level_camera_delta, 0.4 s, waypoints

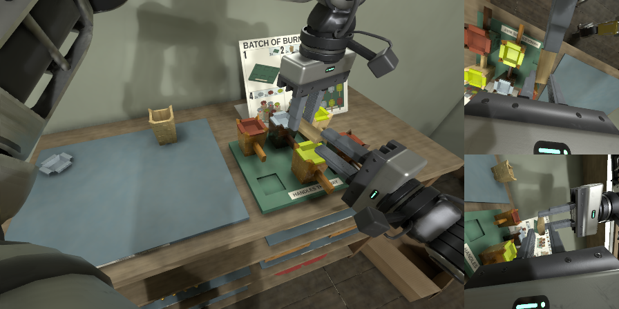R 163 245 273, -50 0 87, 0 -100 0, 27. L 130 238 330, -1 100 0, -87 -1 -50, 24. Base. Head 26 45. Camera 1338, 0 71 71, 100 0 0

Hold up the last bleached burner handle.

R481500533501500500501 L500500500500500500490
